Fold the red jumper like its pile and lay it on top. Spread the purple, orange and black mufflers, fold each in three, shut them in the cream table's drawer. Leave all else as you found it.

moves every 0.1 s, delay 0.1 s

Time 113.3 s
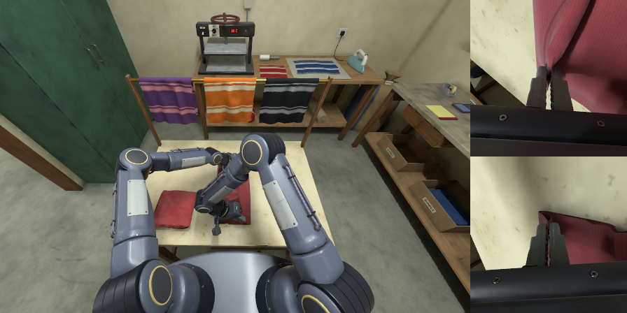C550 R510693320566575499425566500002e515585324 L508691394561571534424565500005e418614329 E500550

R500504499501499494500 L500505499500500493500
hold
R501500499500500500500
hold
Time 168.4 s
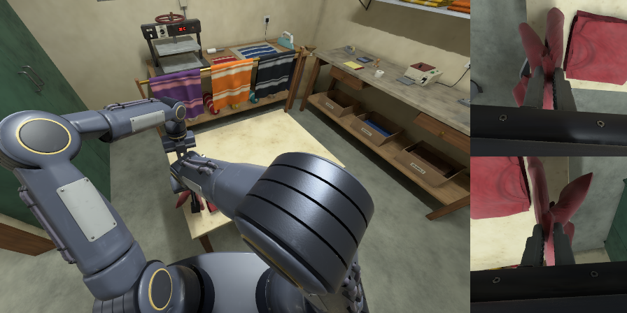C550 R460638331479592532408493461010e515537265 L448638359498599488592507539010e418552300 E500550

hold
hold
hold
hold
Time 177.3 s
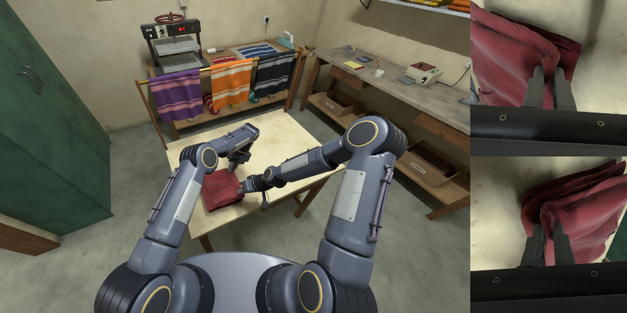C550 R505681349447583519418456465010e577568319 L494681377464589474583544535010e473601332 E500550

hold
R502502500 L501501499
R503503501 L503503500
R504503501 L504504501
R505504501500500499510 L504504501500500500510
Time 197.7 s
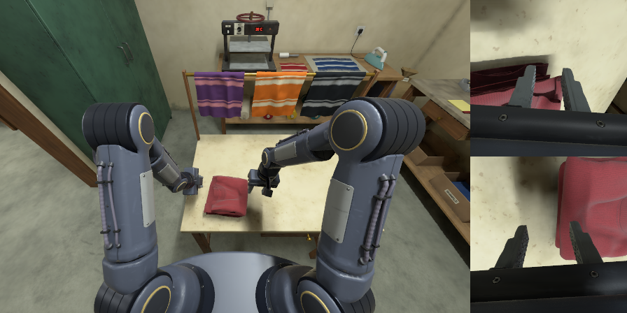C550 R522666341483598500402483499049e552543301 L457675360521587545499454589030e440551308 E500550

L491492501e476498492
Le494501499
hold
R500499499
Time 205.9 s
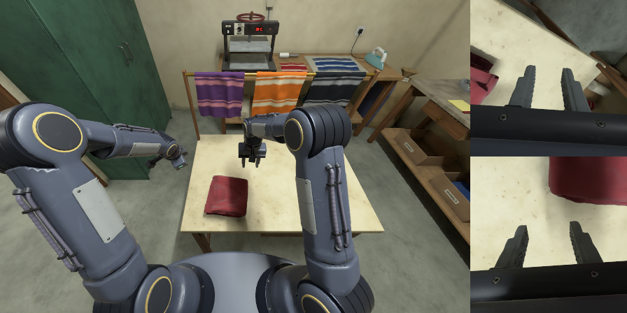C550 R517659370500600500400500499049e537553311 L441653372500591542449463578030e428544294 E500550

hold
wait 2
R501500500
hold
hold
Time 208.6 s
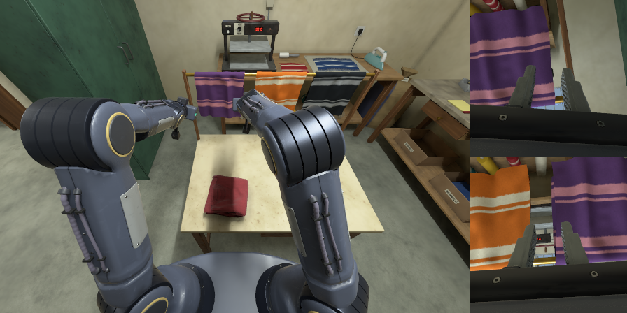C550 R510603415499550586400500499029e520545292 L451605413501545590402481510030e453539293 E500550

R499469521517501500500 L506466524513496491500
R499472522516500500500 L506469525513496491500
R500475524516500500500 L504473527513496491500
R500480527515500500500 L503478529512497491500
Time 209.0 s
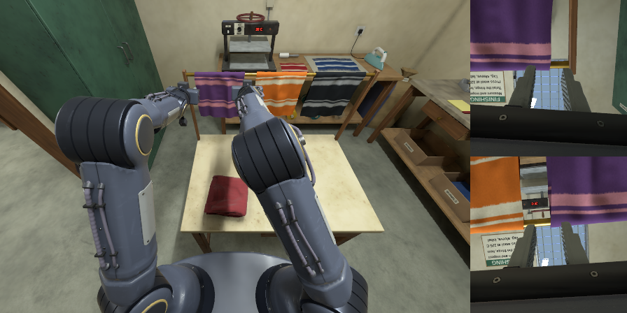C550 R509591425499529596400500499029e509552294 L453591424500526596400494502030e460542297 E500550

R499484532510500500500 L501483534508498495500
R500489536 L501488537
R502493531 L501493531
R503495523 L500495522
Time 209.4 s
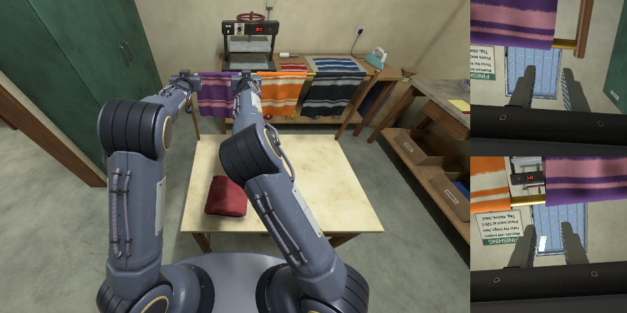C550 R509585439499518598400500499029e511561305 L453585439499517598400500499030e459550307 E500550

R501497510 L500497510
hold
hold
hold
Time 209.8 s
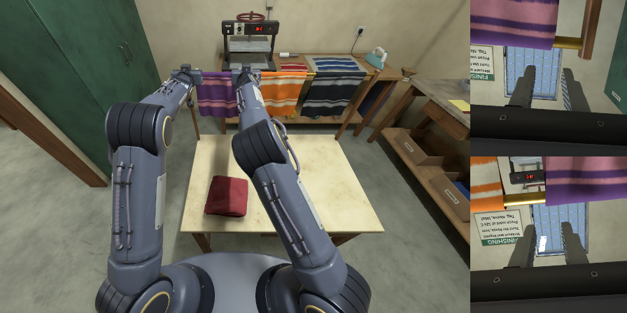C550 R509584444499517598400500499029e513562308 L453584443499517598400500499030e458552310 E500550

R501501511 L502500511
R500502523 L504502523
R500503530 L503504529
R500503527 L502503527
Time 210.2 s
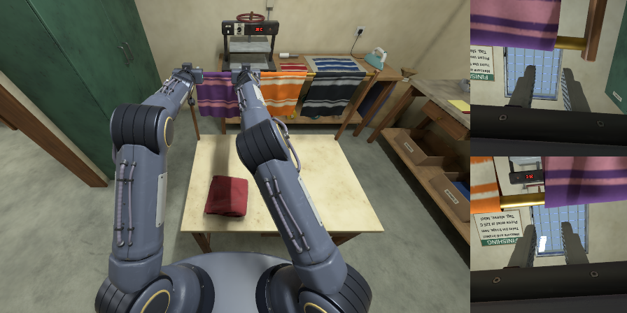C550 R509585451499518598400500499029e518569317 L454585450499518598400500499030e456559317 E500550

R501503518 L500503518
R501504510 L500504510
R501505503 L500505504
R500506500 L501505500
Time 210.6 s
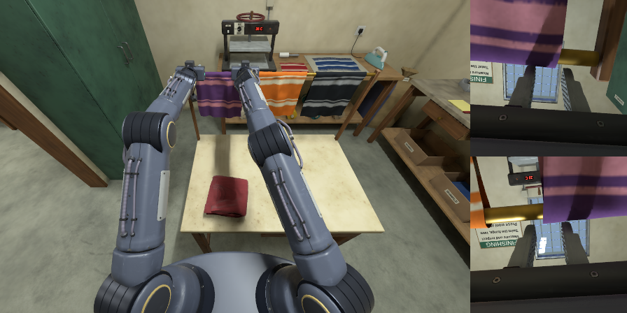C550 R509587458499518598400500499029e522576323 L453587458499518598400500499030e453566322 E500550

R500505498 L501504498
R501504498 L501504498
L501503498
hold
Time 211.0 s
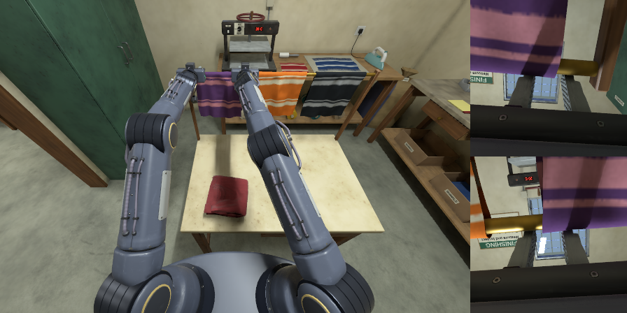C550 R509589459499517598400500499029e521577323 L453589458499517599400500499030e454567322 E500550

R501500496 L501501497
R501499494 L501501495
R501499492 L501500492500500500500
R500499491 L501500491
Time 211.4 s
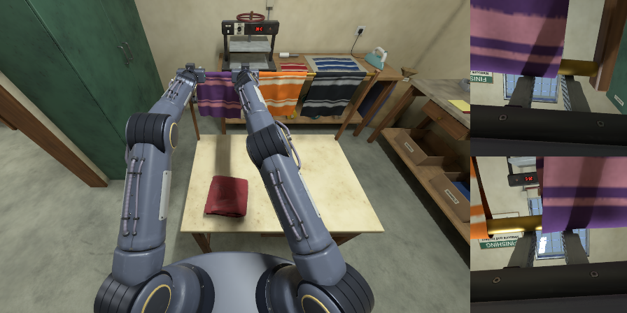C550 R509589458499517598400500499029e520575321 L453589457499517599400500499030e455565321 E500550

R500499491 L500500491
R500499492 L500500491
R501499494 L501500493
hold
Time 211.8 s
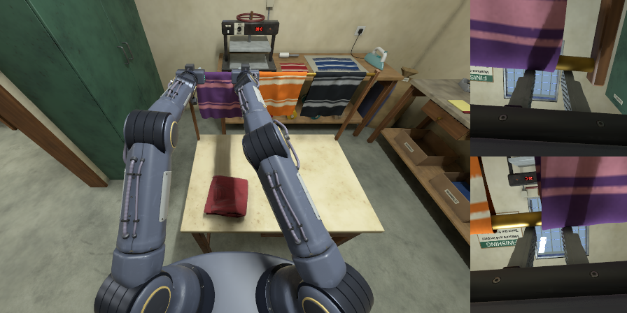C550 R509589455499517599400500499029e518572319 L453588454499517599400500499030e456562319 E500550

hold
hold
hold
hold
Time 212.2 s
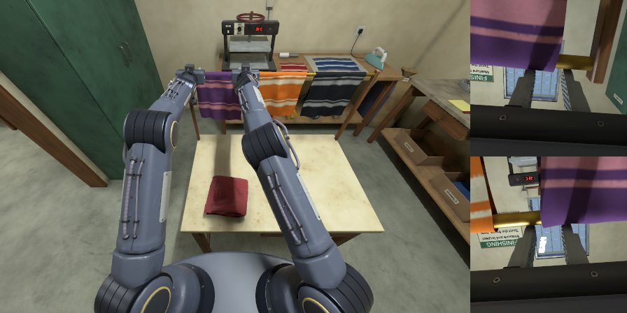C550 R509589455499517599400500499029e518572319 L454588454499517599400500499030e456562319 E500550

hold
hold
hold
hold
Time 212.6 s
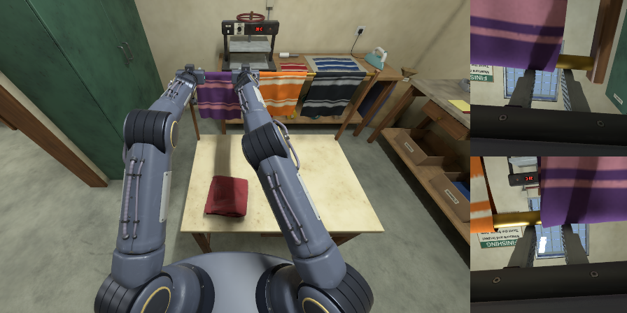C550 R509589455499517598400500499029e518572319 L454588454499517599400500499030e456562319 E500550

hold
hold
hold
hold
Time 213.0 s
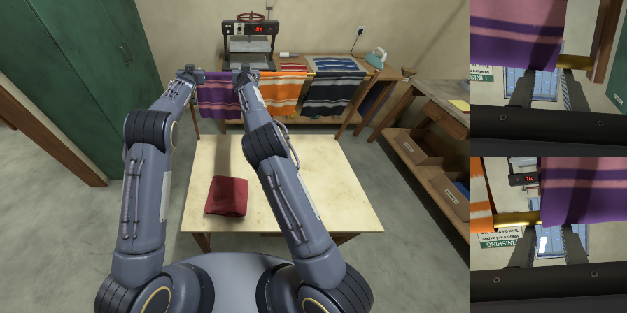C550 R509589455499517598400500499029e518572319 L454588454499517599400500499030e456562319 E500550

hold
hold
hold
hold
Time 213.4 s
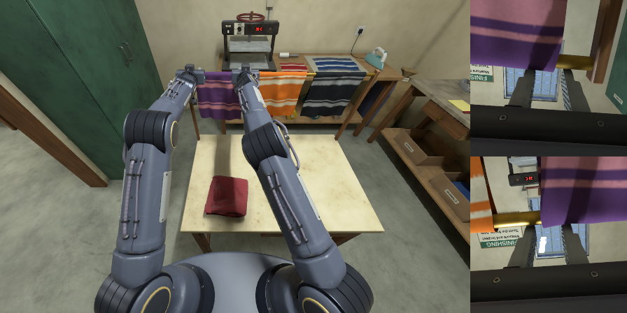C550 R509589455499517598400500499029e518572319 L454588454499517599400500499030e456562319 E500550

hold
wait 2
R499500498500500500494 L502501498499500500494
R497500498500500499489 L503501498499500500488
R497500499 L504501498
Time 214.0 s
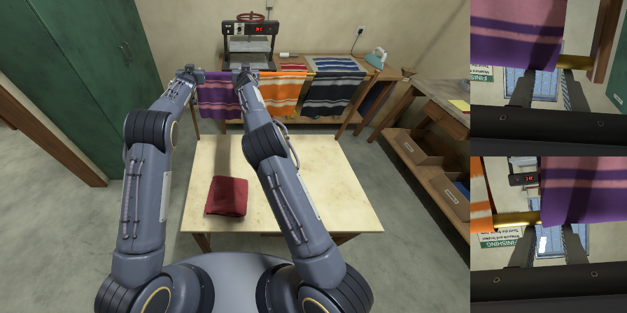C550 R508589455499517599400500499029e517573319 L454588454499517599400500499028e456562319 E500550

R497500499500500500471 L504501499500500500479
R495500498 L506501499
R492500498 L508501498
L506501498
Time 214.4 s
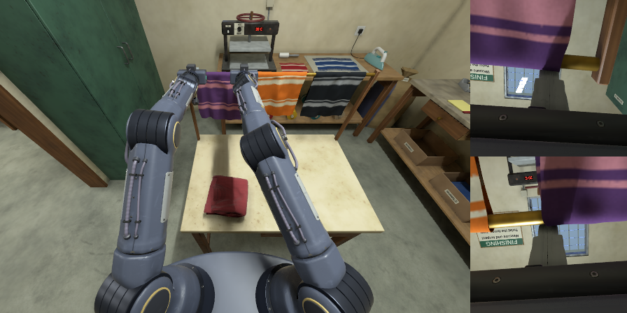C550 R506589455499517599400500499000e516574319 L456588454499516599400500499000e458563319 E500550

hold
R500500498
hold
hold
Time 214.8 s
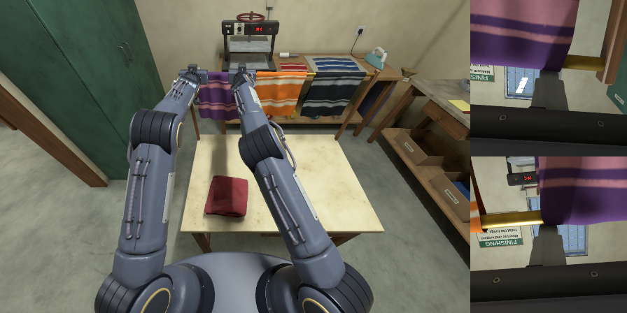C550 R505589455499517599400500499000e516574319 L457588454499517599400500499000e459563319 E500550

hold
hold
hold
hold
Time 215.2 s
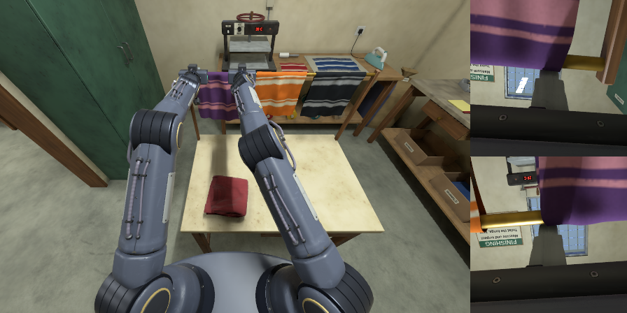C550 R505589455499517599400500499000e516574319 L457588454499517599400500499000e459563319 E500550

hold
hold
hold
hold
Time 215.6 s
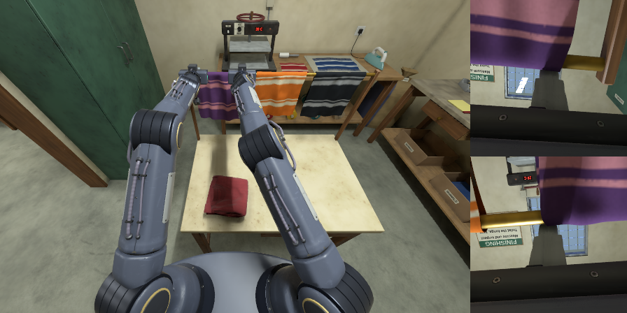C550 R505589455499517599400500499000e516574319 L457588454499517599400500499000e459563319 E500550

hold
hold
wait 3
R501491497500500500519 L501492497499500500519
R502484493500500500526 L500485493499500500526
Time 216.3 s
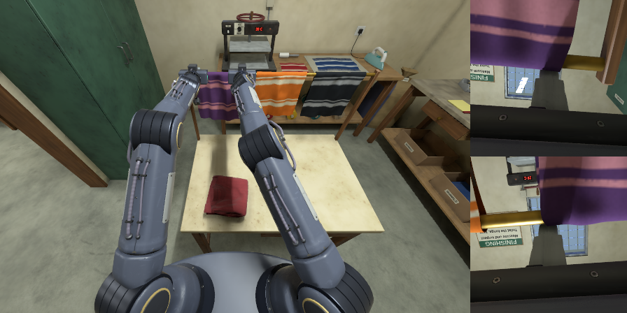C550 R505589455499517599400500499000e516573319 L457588454499517599400500499000e458562319 E500550

R501486480 L500486479
R500495466500500500523 L501495466500500501529
R499500463501500498500 L501501463501500502500
R500503469501500496500 L500503470502499504500
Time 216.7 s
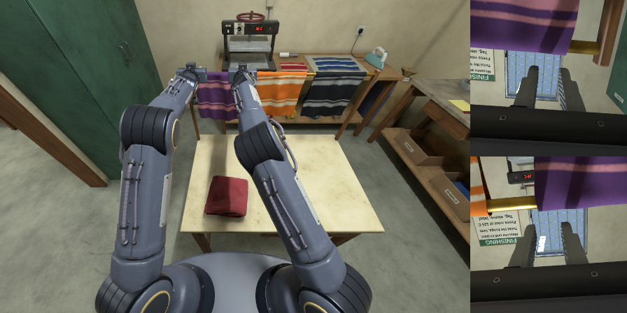C550 R506585445499517599400501499030e509564307 L457585445499517599400499499030e462552309 E500550

R500503483 L499503483
hold
R501501499500501499500 L500501499500500501500
R501504494502501494500 L501503494502499506500e508502500
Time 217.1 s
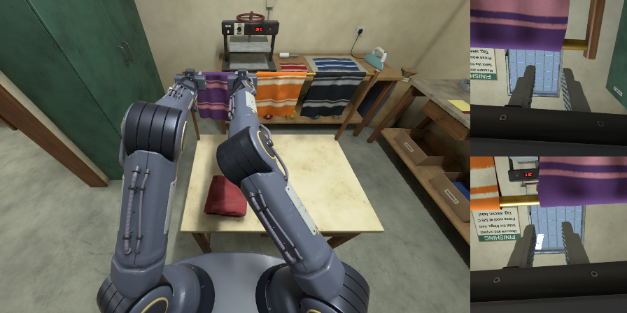C550 R505586439500516599400504499030e506563304 L456586439498516599400496499030e466551307 E500550

R500506488504502489500 L501505488504499511500e520504498
R499503490504501491500 L501503490504499509500e515503499
Le499500501
L500500499e489498502
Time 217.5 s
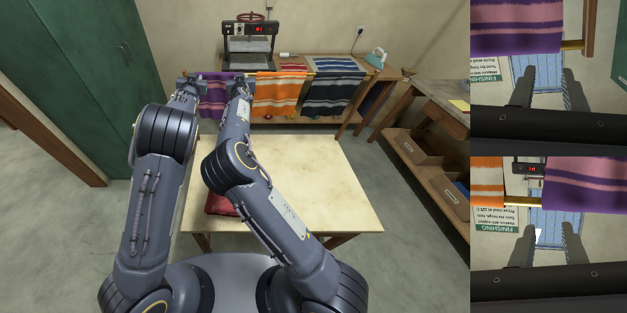C550 R505588437503512599401515501030e497569301 L457588436495511599401485497030e470551306 E500550

R501500499500501500503 L500500499500500500503e487498502
R501504495502501496500 L500503495501499505500e498501501
R499509490504501490500 L501509491504499511500e514506501
R499509491504501490500 L501509491504499510500e514506502
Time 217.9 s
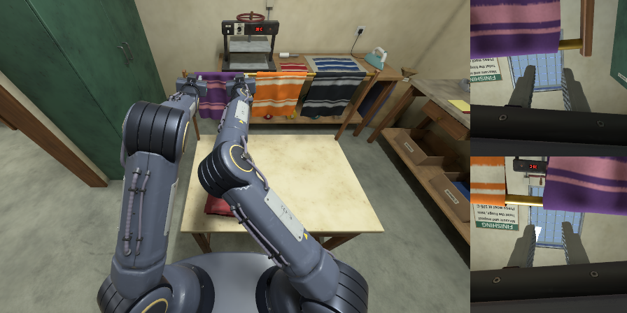C550 R506589435504510599402520502030e492575299 L456589435494510599402480496030e470551305 E500550

Le500502502
Le491499502
R501505496501501495500 L501505496502499505500e495501503
R501512492504502489500 L501511492504499511500e503505505
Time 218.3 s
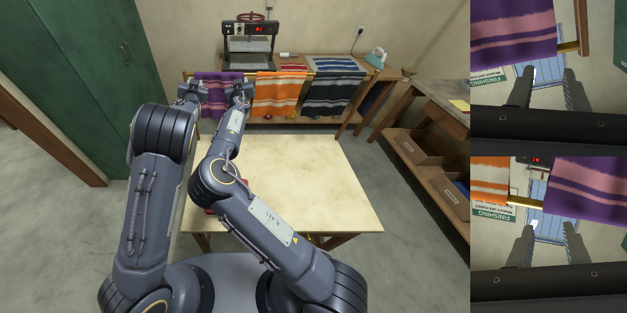C550 R505591434506506600404527504033e488580298 L456591433492506600404473494033e469551306 E500550

R500511492504501490500 L501512493503499510500e502505505
R499504496 Le493502504
L500500498e487499503
R501504497501501497503 L501503497502500503503e492501504
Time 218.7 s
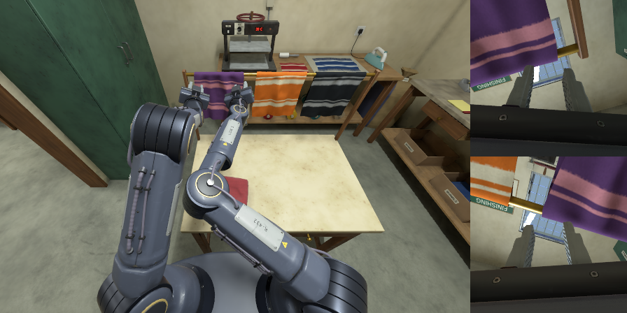C550 R505595432507502600407537506033e484589297 L457595431491502600407463492033e467551307 E500550

R501512494503502491500 L501511494504499509500e505508508
R500519493505502486500 L501519493505498514500
R500521493506502485500 L501521492505498515500
R500523493506502485500 L502522493506498516500
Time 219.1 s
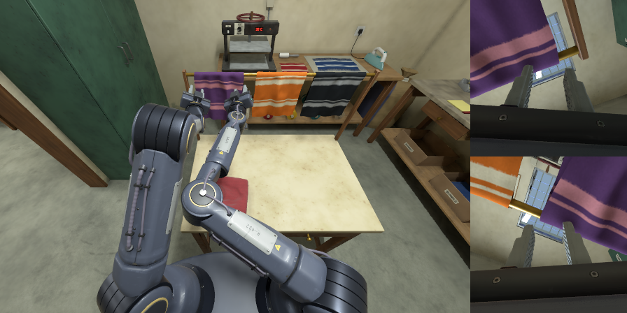C550 R505601430509496599414549510036e479608296 L456601430489495599414451488036e472556310 E500550

R499523493506502484500 L501522494506498516500
R498520495506501486503e506553499 L501520495505498514503
R499516497504500489500e505528500 L501515497504499510500
R500510498503501492500e502508500 L501510498503499507500
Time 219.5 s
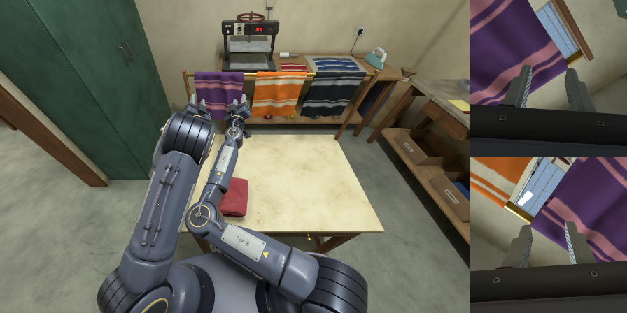C550 R504610428509486599426565516039e480628294 L457610427488486598427434482039e478565315 E500550

R500509498503501493500e500499500 L500509498503499507500
R500510498503501493500e500498501 L501510498503499508500
R501513498504501490500e501501501 L501514499504499510500
R501517499505502487500e503504503 L502518499505499513500
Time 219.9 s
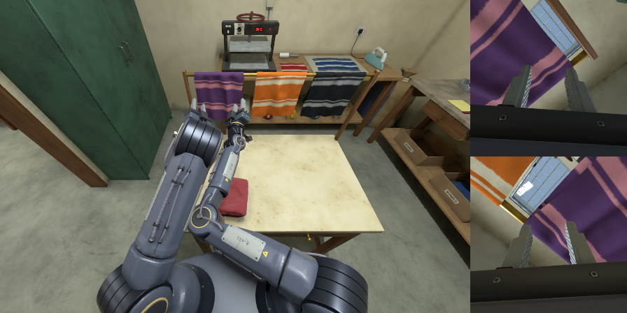C550 R504615428509481598434572520039e480628294 L457615427489480597435428478039e481571318 E500550

R501521500506503485500e505504507 L501522499506498515500
R501522501506502484503e507503510 L501521501506498515503
R501523501506502484500e508502511 L501522502506498515500
R500523502506502484500e510503513 L501522502506498515500
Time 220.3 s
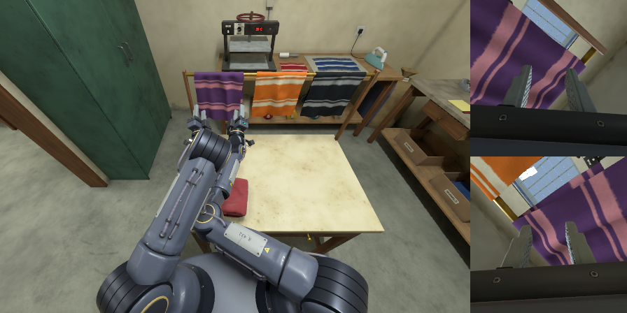C550 R504624428506471595452583529039e482630298 L457624428492471595453417470039e485586324 E500550

R500523504505502485500e513505517 L501524503506498516500
R500524505505502484500e515506517 L501525504506498516500
R499525505506502484500e519507522 L501526505506498515500
R499526506506502485500e522508523 L501526506505498515500e484536512
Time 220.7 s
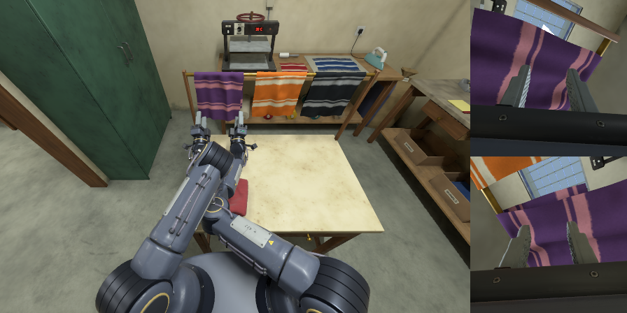C550 R504635430501462592473589537042e488632305 L457635430497462592474411462042e485603328 E500550

R499527508505501485500e526509525 L501526507506498516500e479536511
R499527508505501484500e529511524 L500526508506498515500e482541509
R500521507505501487500e528510521 L501522507504499512500
R500514505503501491500e522508516 L501515504503500509500
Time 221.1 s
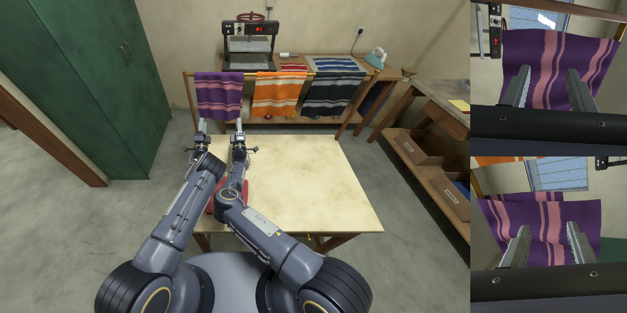C550 R503647434494455589494589545042e499636314 L457646434504454589495411455042e477618331 E500550

R500506502502500496500e514505508 L501506501502500505500
hold
hold
hold
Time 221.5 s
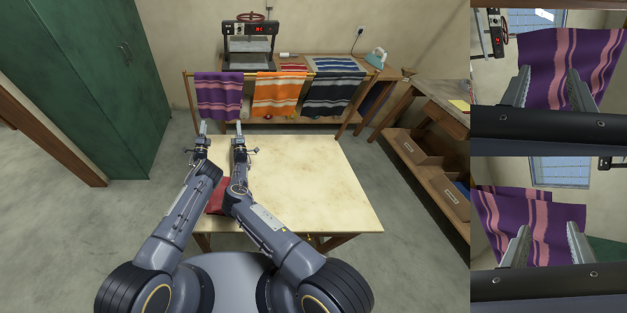C550 R503650435492453588499588547042e501637316 L457649435506453588501412453042e476622331 E500550

hold
hold
R500498498
hold
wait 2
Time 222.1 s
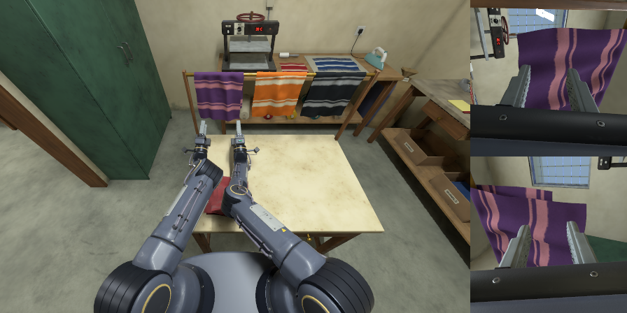C550 R503649435492453588499588547042e501637316 L457649435506453588500412453042e476622331 E500550

R500497500499500500500 L499498500499500500500
R499496500498500500500e499492502 L498496500498500500500
R498494501496500500500e496487502 L497494501497500500500
R497494501496500500500e496486501 L497493501496500500500
R497494501497500500500e498487501 L497494501496500500500
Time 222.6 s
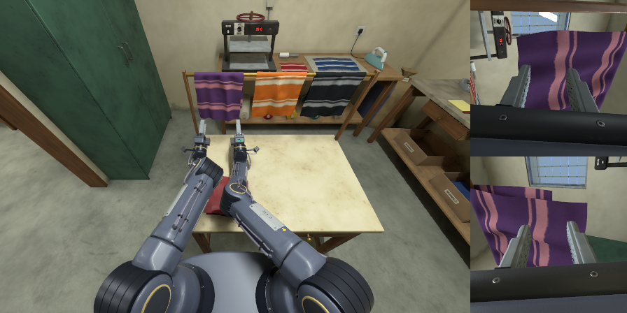C550 R502648436492456590499590544042e499632316 L456648435506456590500410456042e477618332 E500550

R498496500497500500500e498491501 L498495501497500500500
Re500496502
hold
hold
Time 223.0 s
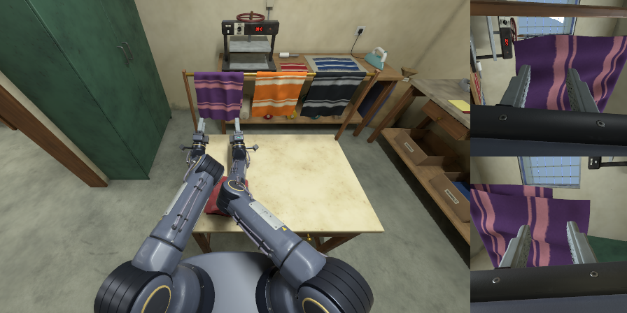C550 R501647436492459591499591541042e498629316 L455647436506459591500409459042e477616332 E500550

R501498499
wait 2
R501499499 L501499498
R503499498 L502499498 B500502500
L503499498 B501503500
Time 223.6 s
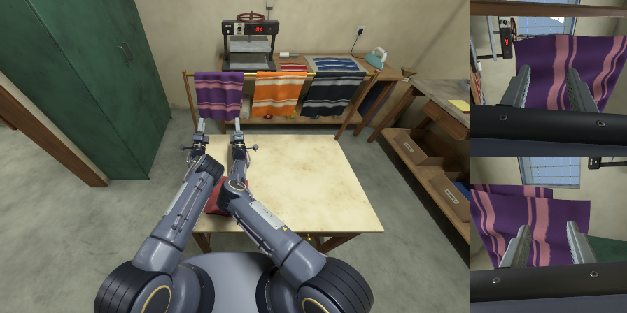C550 R501647436492459591499591541042e498629316 L455647436506459591500409459042e477616331 E500550

L502499499
R500499499
R502499499
hold
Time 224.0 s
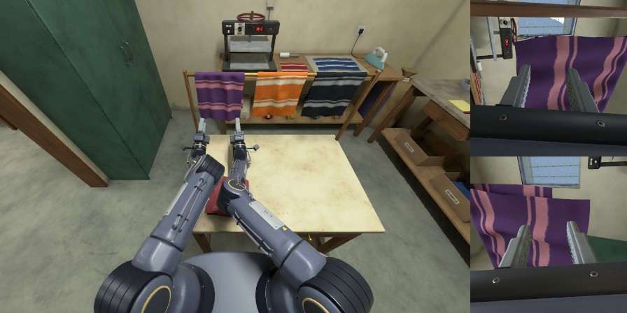C550 R502647436492459591499591541042e498629316 L456647436506459591500409459042e477616331 E500550

hold
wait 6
Le489495504
Le480489507
L499499499e477489507
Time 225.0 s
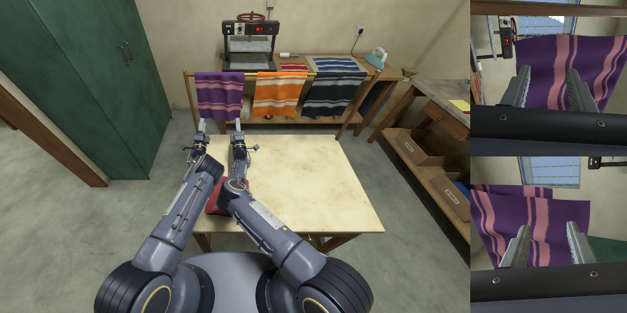C550 R502647436492459591499591541042e498630316 L456647436506459591500409459042e473613333 E500550

Re502500502 Le478491506
Le475491505
L501499499e479495504
hold
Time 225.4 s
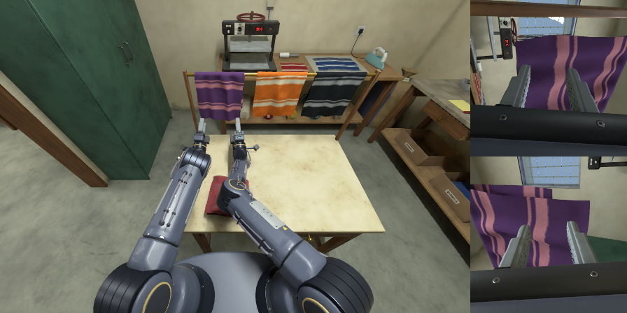C550 R502647436492459591499591541042e498629316 L456647436506459591500409459042e464609335 E500550

hold
hold
Re505496506
Re509488510
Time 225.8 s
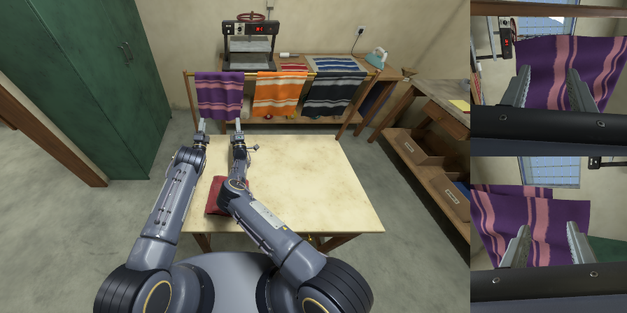C550 R502647436492459591499591541042e499628317 L456647436506459591500409459042e464609335 E500550

Re512483512
Re515483514
Re516484513
R501499499e518486513
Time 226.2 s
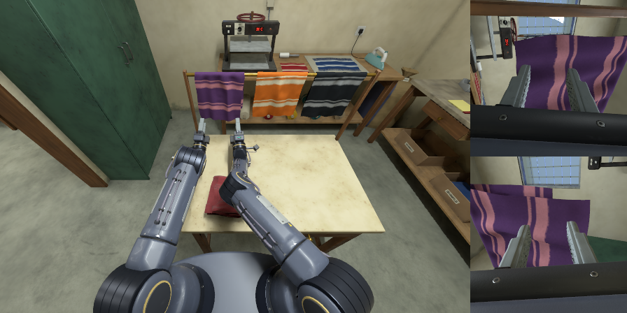C550 R502647436492459591499591541042e504620322 L456647436506459591500409459042e464609335 E500550

Re519489513
Re521490513
Re522492513
Re523493512
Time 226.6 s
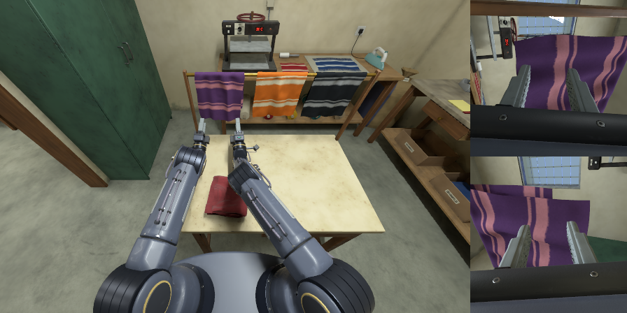C550 R502647436492459591499591541042e512615327 L456647436506459591500409459042e464609335 E500550

Re524494511
Re524498511
Re519500508
hold
